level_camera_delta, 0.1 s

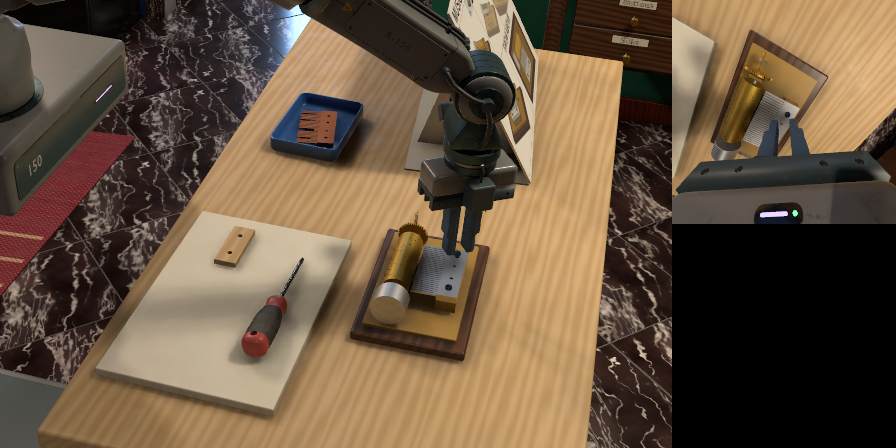R 188 821 1114, -1 100 0, 95 1 33, 15. Base. Camera 898, 2 58 81, 100 -4 0

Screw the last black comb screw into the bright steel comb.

R500500505501442499500 B500500500
